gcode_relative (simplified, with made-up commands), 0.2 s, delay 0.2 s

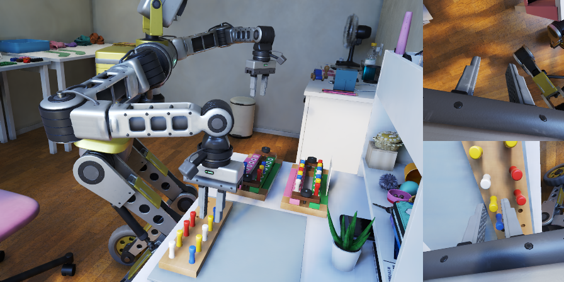R 233 -520 59, 0 0 -100, -92 38 0, 23. L 418 127 182, 0 0 -100, -83 -56 0, 39. Base. Camera 199 -1128 448, 4 94 -35, 100 -2 5

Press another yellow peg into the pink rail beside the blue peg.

T1 G91 G1 X-0.1 Y0.2 Z-8.5
